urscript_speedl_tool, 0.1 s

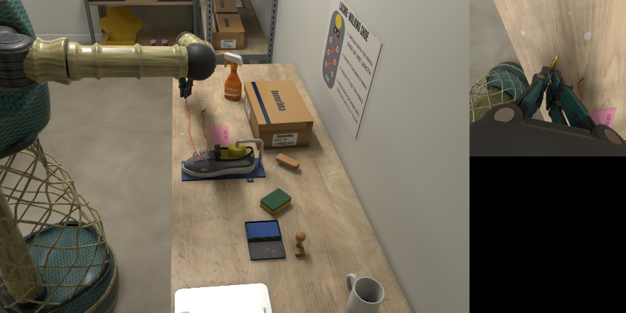R -185 962 1623, -4 100 -9, 91 0 -41, 6. Base. Camera 1032, 2 63 77, 100 -4 0

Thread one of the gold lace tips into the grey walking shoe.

speedl(in_tool([-0.056, 0.068, -0.028, 0.18, 0.07, 1.52]), a=5)
rq_move(255)
set_base([0.000, 0.000, 0.00])
